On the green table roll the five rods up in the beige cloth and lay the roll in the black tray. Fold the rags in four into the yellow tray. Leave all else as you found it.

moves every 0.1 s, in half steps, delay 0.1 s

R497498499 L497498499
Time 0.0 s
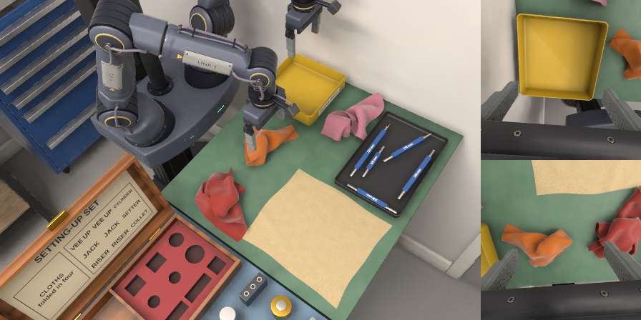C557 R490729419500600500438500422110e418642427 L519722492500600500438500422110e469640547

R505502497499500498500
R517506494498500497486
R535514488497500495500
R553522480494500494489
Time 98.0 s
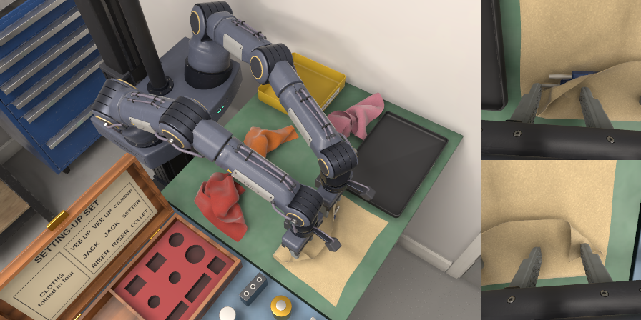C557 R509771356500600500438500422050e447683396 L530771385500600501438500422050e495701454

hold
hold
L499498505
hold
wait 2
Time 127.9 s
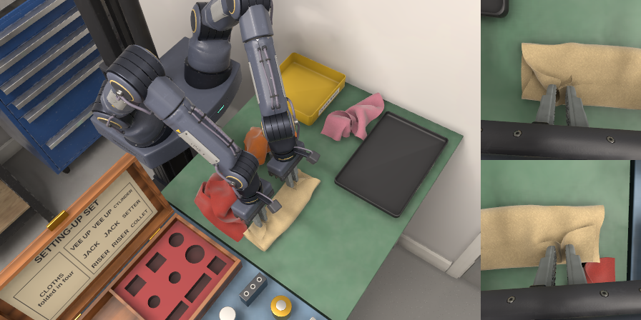C557 R483770375514598489438500422012e427655406 L506770404514598489438500421012e484663470

hold
L499498503
hold
hold
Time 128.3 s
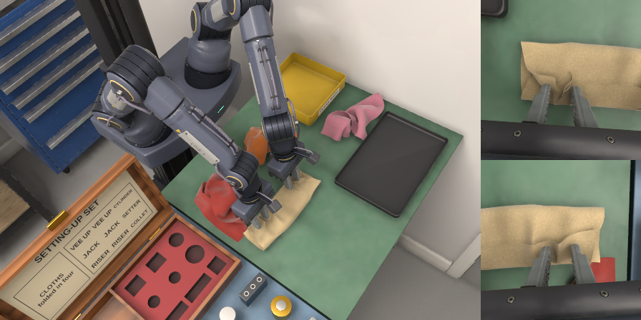C557 R483770375514598489438500422027e427655406 L506770404514598489438500421027e484663470

R498500501500500500516 L499498503500500500516
hold
hold
hold
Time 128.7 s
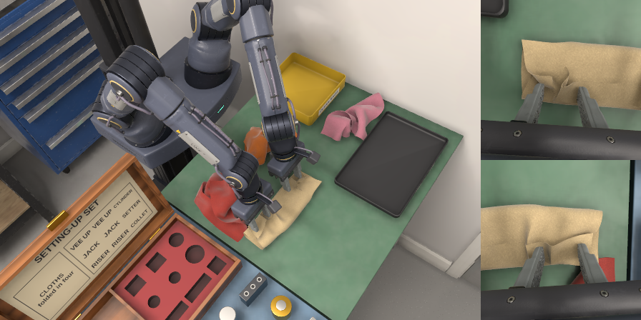C557 R483770375514599489438500422043e427655406 L506770404514598489438500421043e484663470

R501496502500500500507 L500496500500500500507
R504492500 L502494499
R505488497 L505490497
R509484495 L510484497
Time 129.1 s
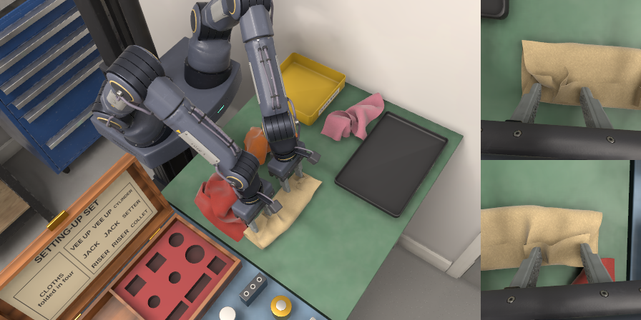C557 R484769374513599490438500422050e427655406 L507769404514598489438500421050e484663470

R509482492 L511482496
R510482494 L511482496
R507488496 L508488498
L504494500
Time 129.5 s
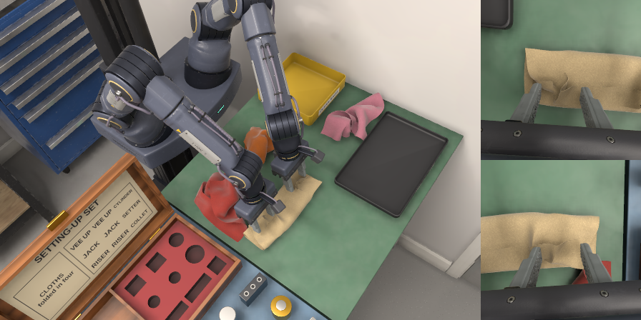C557 R486766372514599489438500422050e427655406 L509766402514598489438500421050e485663471

hold
R498498501
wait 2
R504500500502500503500 L503500498502500503500
R509502495505500509500 L509502495507502508500
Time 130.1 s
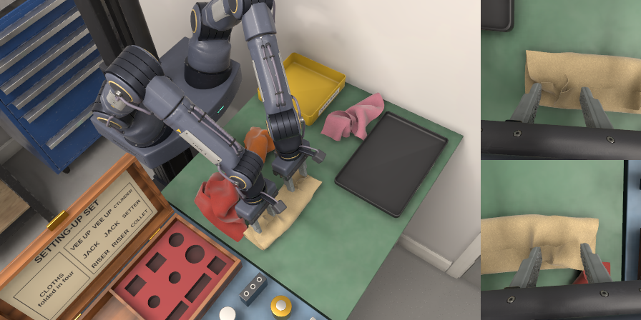C557 R486766372514599490438500422050e427655406 L509766402514598489438500421050e485663471

R516506488511500514500 L518506487511500514500
R518510484513500518500 L520510483513500518500
R516514488511500514500 L518514487512500516500
R510516497508500509500 L509514495509500511500
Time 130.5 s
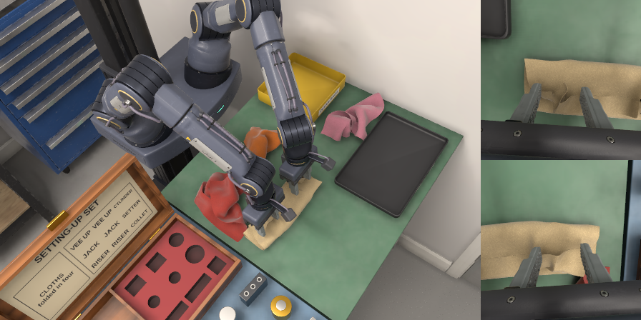C557 R489767370505600496438500422050e432660402 L512767400505600496438500421050e490670468

R499514503505500504500 L501514502
R494514506 L494514506
R489508509500500500500 L487510510
R484502512 L485502514
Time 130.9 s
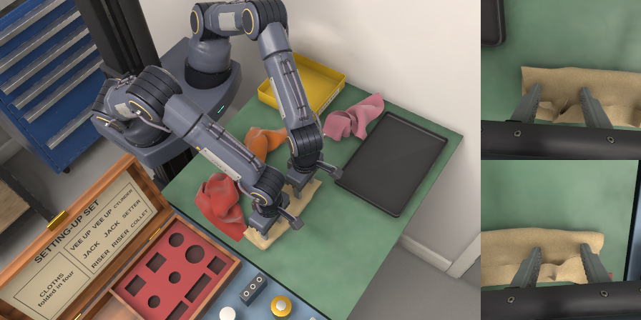C557 R489771370500600500438500422050e434664400 L513771399500600500438500421050e492674465

R482498513 L483498515
R483498515 L483498515
R482500516 L483500515
R482498516 L483498515
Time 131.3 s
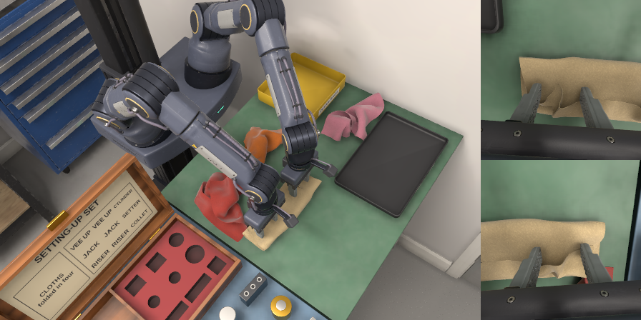C557 R486771372500600500438500422050e433662401 L510771401500600500438500421050e491672466

R482498516 L482498516
R482498516 L482498516
R482498516 L482498516
R483496515 L483496515
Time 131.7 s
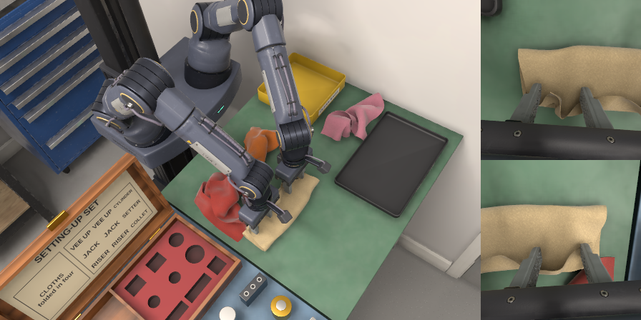C557 R483771375500600500438500422050e431660402 L506771404500600500438500421050e490669468

R483494515 L483494515
R483490515 L483492515
R483486515 L483486515
R483482515 L483482515
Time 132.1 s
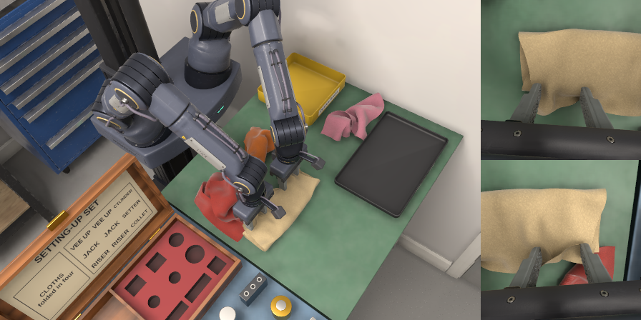C557 R479770378500600500438500422050e428657404 L503770407500600500438500421050e488666470

R483476515 L483476515
R483474515 L483474515
R486478511 L484476512
R489484509 L489484509
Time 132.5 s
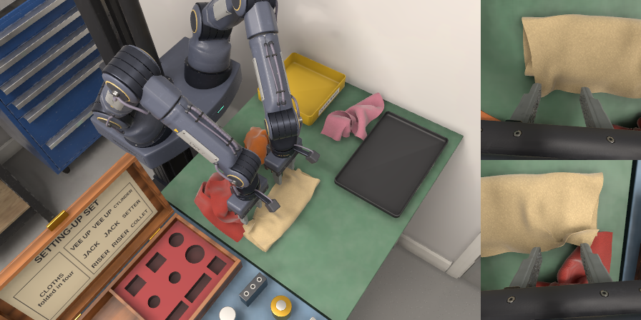C557 R476766380500600500438500422050e424653406 L500766410501600500438500421050e486661473

R494490506 L494492506
hold
hold
hold
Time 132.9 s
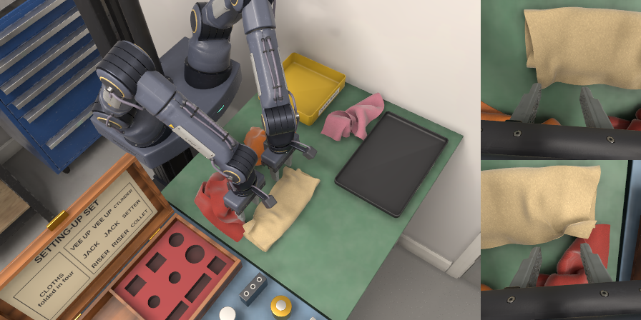C557 R475764381500600500438500422050e423652406 L499764410500600500438500421050e486661474

R495490496 L499496498500506500500
R488480488 L500494496500512500510
R479464477 L500492493500518500500
R472452470 L501492490500526500518
R467442461 L500490488500532500500
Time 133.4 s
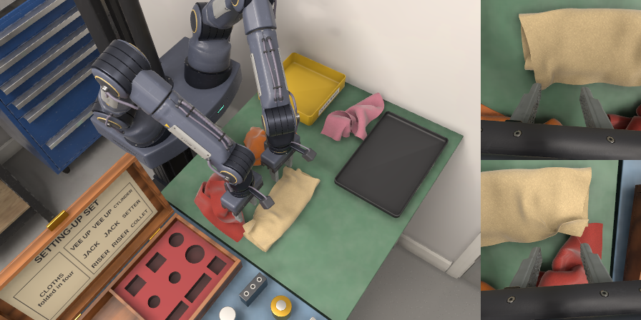C557 R472759378500600500438500422050e418650406 L499763409500600500431500428061e487662474

R464438459 L502490487500534500508
R465440461 L501490486500532500500
R464438459 L501490486500534500508
R466440460 L501488486500534500500
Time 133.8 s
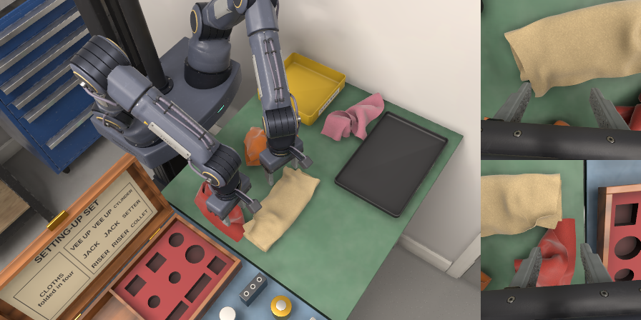C557 R466749370500600500438500422050e410647406 L499762406500600500418500443076e488663473

R468442463 L501488486498534501507
R474454472 L501490486498534501500
R481466481 L501494486500534500500
R489482490 L500496484500534500500
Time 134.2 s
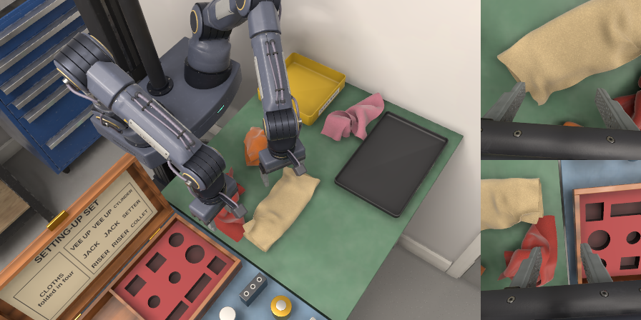C557 R460738362501600500438500422050e404645407 L499760403500600500406500465091e490665472

L499498482500536500503
L499500482499534498500
L498502480499534498500
L498502480500534500500
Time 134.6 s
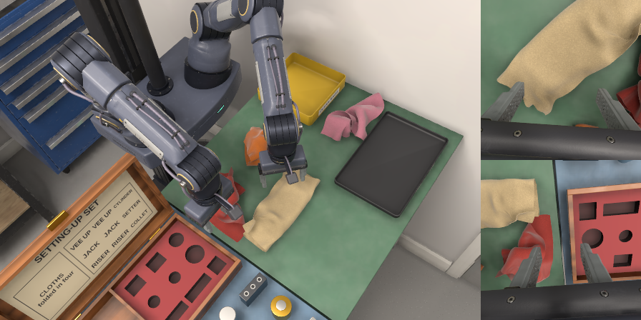C557 R458736361500600500438500422050e403645407 L499760399500600500401500489094e491668470

L499502482500534500504
L500502481498534501500
L498502480498534501500
L498502480500532500500
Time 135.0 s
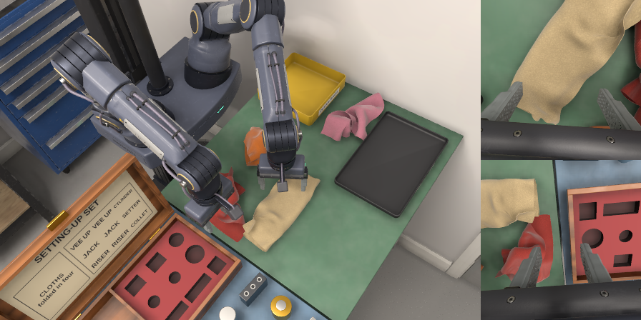C557 R458736361500600500438500422050e403645407 L499760395500600500401500514098e492672467

R499496503 L498502480500532500500
L498502480499534498500
L499502482499536498500
L499500482500534500500
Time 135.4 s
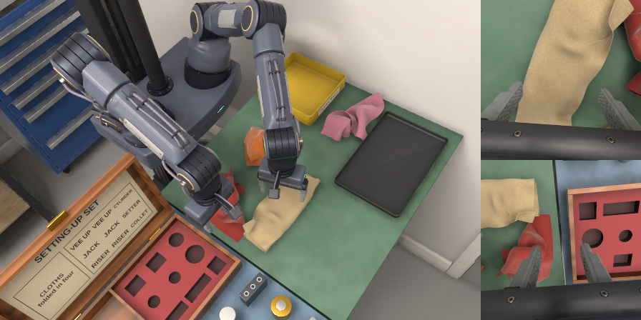C557 R458735361500600500438500422050e403645407 L499761390500600500407500537098e492676464

L499502482500532500506
L498508485500528500500
L497514488500522500500
L499522494498514501500
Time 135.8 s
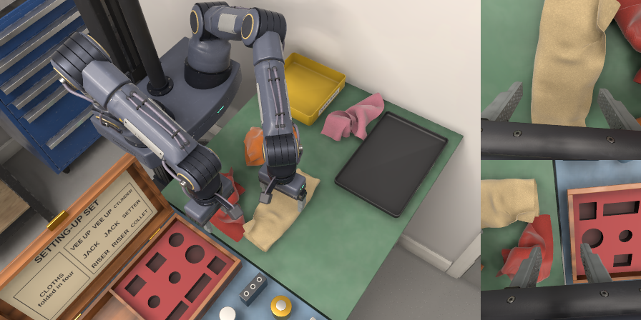C557 R458735361500600500438500422050e403645407 L498762386500600500418500557098e492680461

L499526498
L501522502
L499514503
L499506503
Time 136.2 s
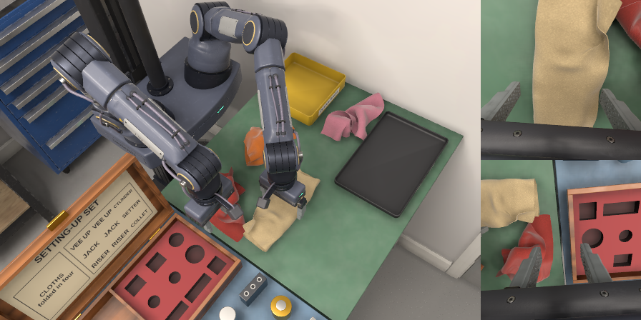C557 R458735361500600500438500422050e403645407 L498767385500600500421500562104e492683459

L499502503
hold
hold
L499502503e506508499
L499506503e506510499
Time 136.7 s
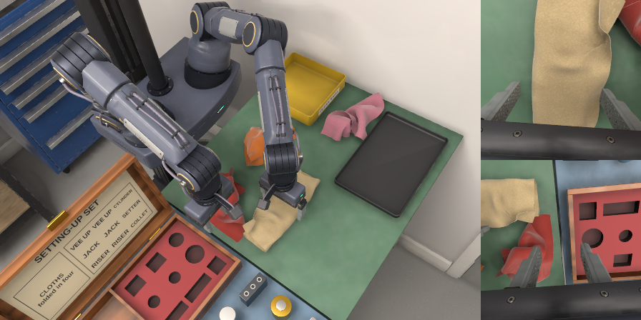C557 R458735361500600500438500422050e403645407 L498768385500600500421500562104e492684459

L500510504e505510497
L500514504e502510496
L499516503
L499516503
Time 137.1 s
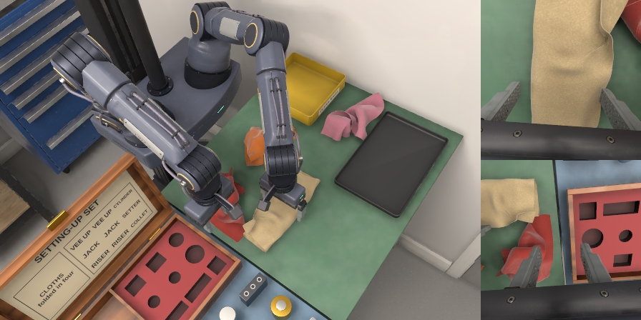C557 R458735361500600500438500422050e403645407 L498770385500600500421500562104e493685459

L501514502
L501514502
L499512503
L499508503
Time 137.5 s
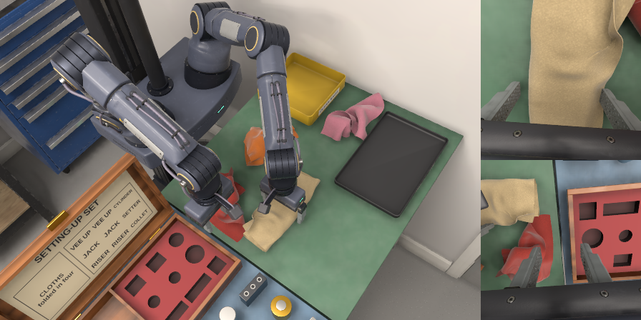C557 R458735361500600500438500422050e403645407 L498774385500600500421500562104e493687458

L499504503
hold
hold
hold
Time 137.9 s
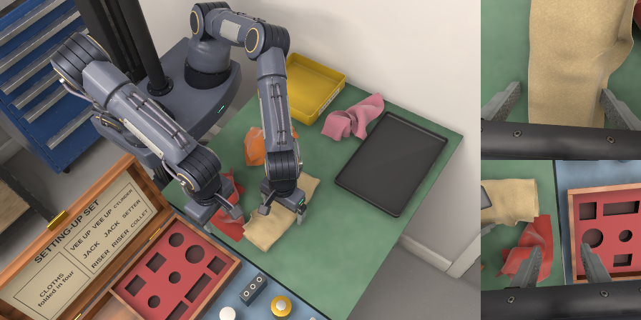C557 R458735361500600500438500422050e403645407 L498775385500600500421500562104e493688458

L499498503500500500495
hold
hold
hold
hold
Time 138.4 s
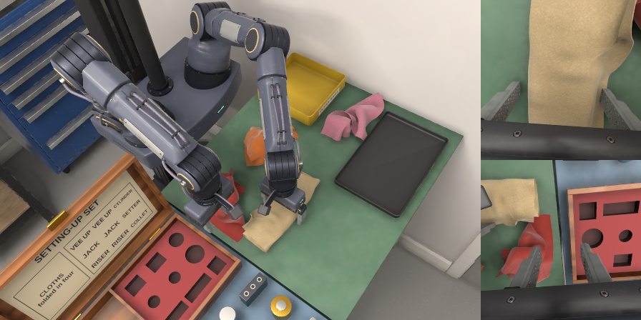C557 R458735361500600500438500422050e403645407 L498775385500600500421500562100e493688458

hold
L499498503500500500494
hold
L499498503499500498495
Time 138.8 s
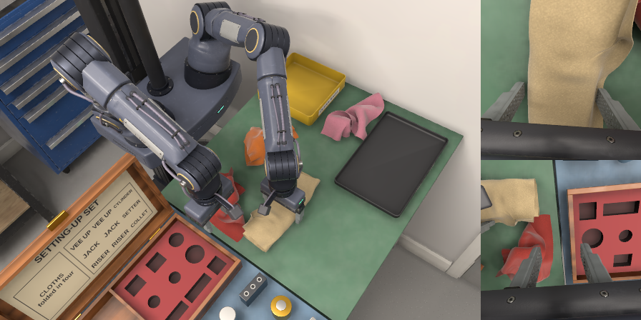C557 R458735361500600500438500422050e403645407 L498775385500600500421500562093e493688458

hold
L499498503500500500494
hold
L501498502500500500493
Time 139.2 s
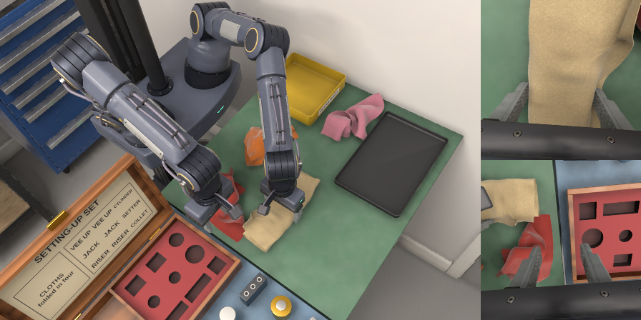C557 R458735361500600500438500422050e403645407 L498775385500600500421500562082e493687458

hold
hold
hold
L499498503500500500495
hold
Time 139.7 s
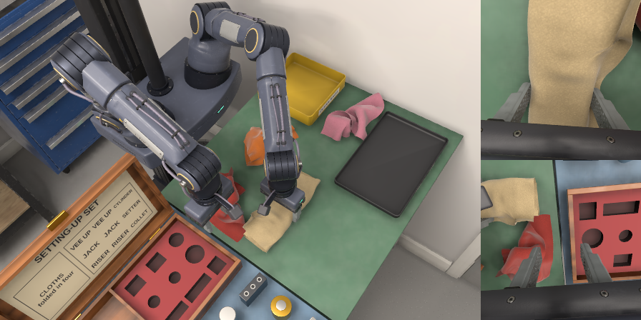C557 R458735361500600500438500422050e403645407 L498775385500600500421500562075e493688458

hold
hold
L499498503500500500490
L499498503500500500490
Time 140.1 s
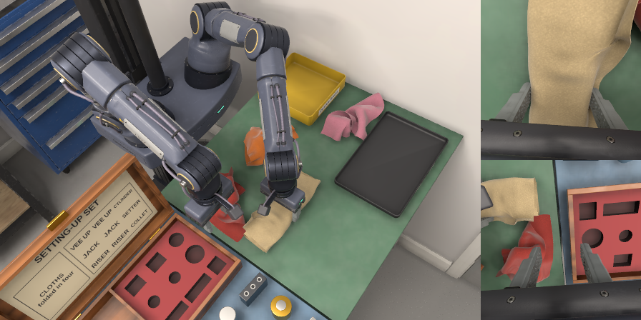C557 R458735361500600500438500422050e403645407 L498775385500600500421500562070e493688458

L499498503498500501490
hold
hold
hold
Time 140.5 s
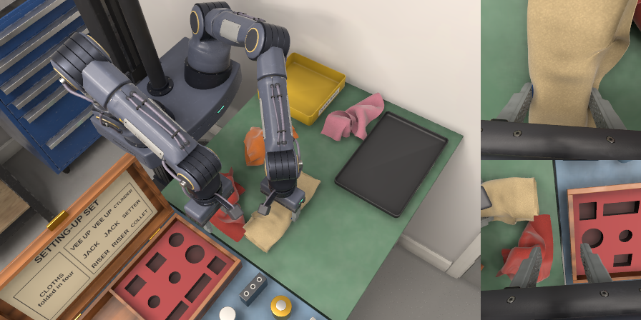C557 R458735361500600500438500422050e403645407 L498775385500600500421500562070e493688458

L501496502
L501494502
L501490502
L501486502
L501484502
L501482502
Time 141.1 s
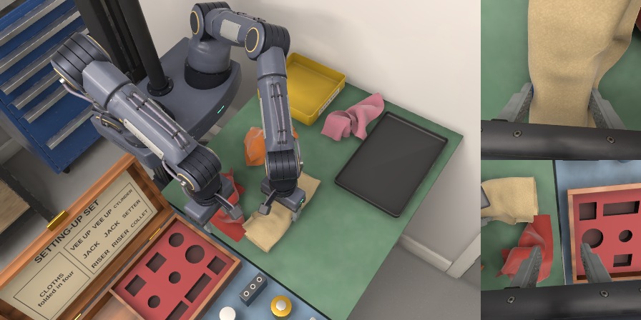C557 R458735361500600500438500422050e403645407 L498774385500600500421500562070e493687458

L501482502
L504478502
L507476503
L509476504
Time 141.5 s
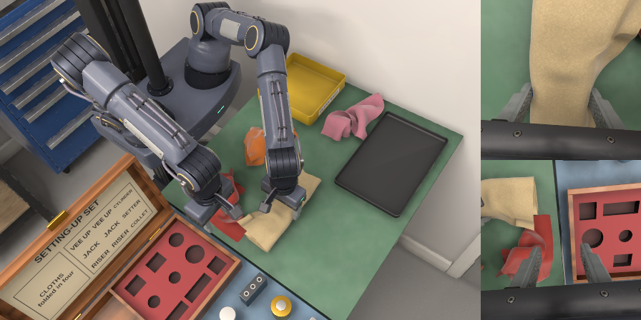C557 R458735361500600500438500422050e403645407 L499771384500600500421500562070e493686459

L509478504
L507480503
L505482504
L504486502
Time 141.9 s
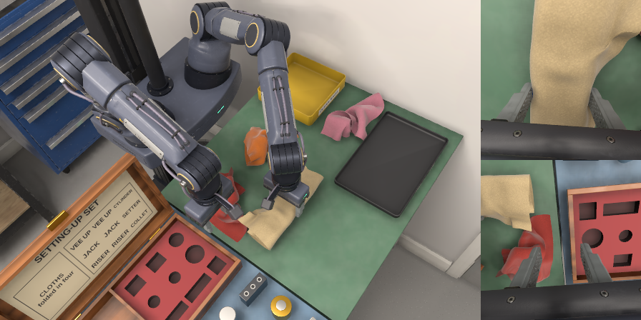C557 R458735361500600500438500422050e403645407 L501768385500600500421500562070e494685460

hold
hold
hold
hold
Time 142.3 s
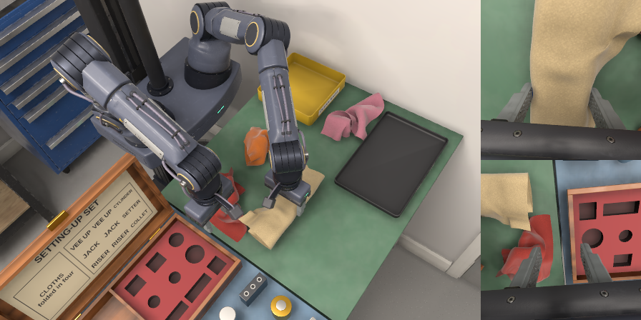C557 R458735361500600500438500422050e403645407 L501766385500600500421500562070e494685460

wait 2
L505494504
L513490506
L526484508
L536480509
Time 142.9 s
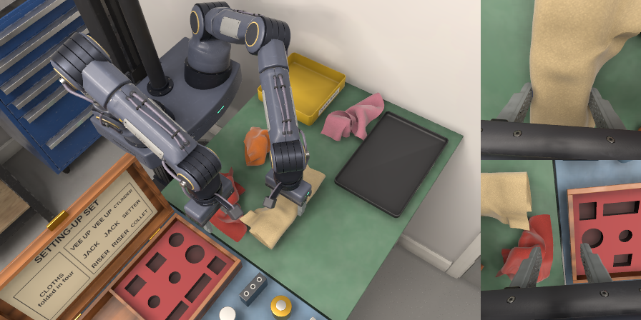C557 R458735361500600500438500422050e403645407 L502766385500600500421500562070e494685460

L546478510
L554476512
L558476514
L557478517
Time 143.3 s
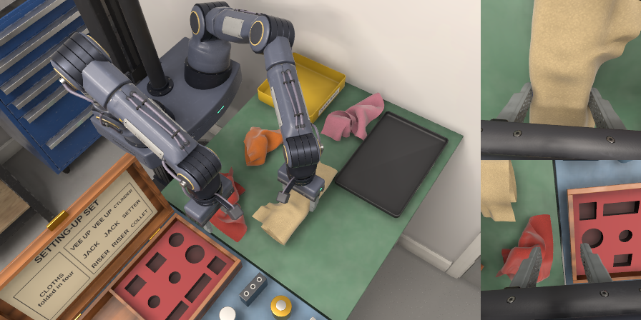C557 R458735361500600500438500422050e403645407 L511763386499600500421500562070e497685462

L557482521
L559484525
L561488531
L563492534
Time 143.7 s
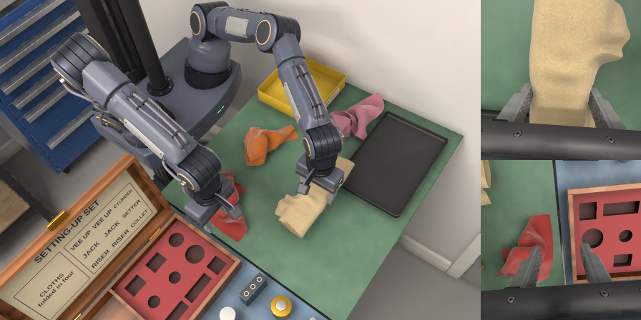C557 R458735361500600500438500422050e403645407 L525759390499600500421500562070e502687465

L561496535
L562496537
L559496537
L562494537
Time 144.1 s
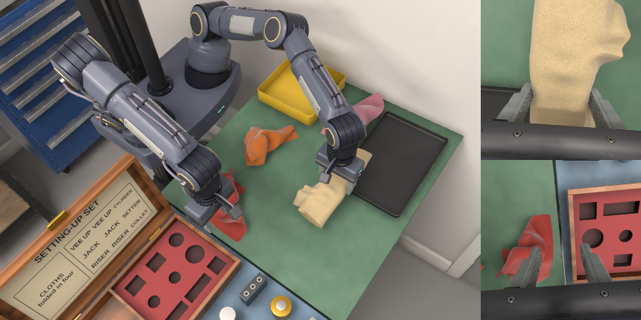C557 R458735361500600500438500422050e403645407 L536759396499600500421500562070e506688468

L558496535
L562496537501500497500
L561496535
L559494537
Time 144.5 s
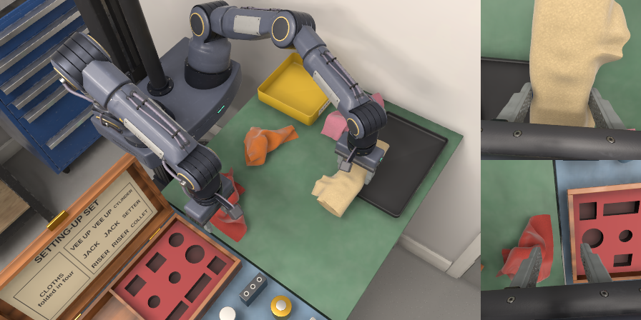C557 R458735361500600500438500422050e403645407 L549759403500600500421500562070e510690471

L558498538500500500500
L557498536
L554500535
L547500532499500498500
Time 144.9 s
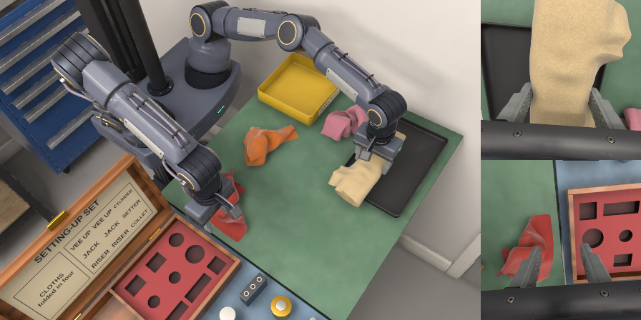C557 R458735361500600500438500422050e403645407 L561760410500600500421500562070e514695473

L544502534498500497500
L540502532498500497500
L535506530498500497500
L528512527
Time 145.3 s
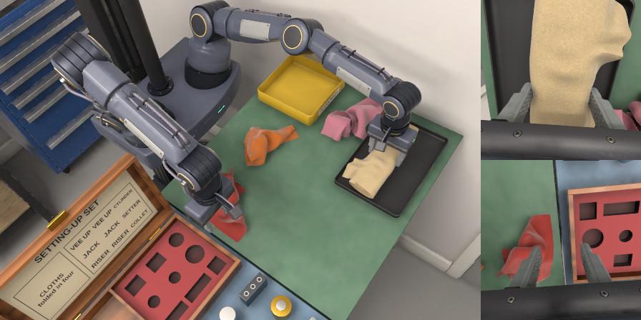C557 R458735361500600500438500422050e402645407 L571760416501600499422502562070e517699474

L518514522499500498500
L510518517
L502520511
L496520509500500500500
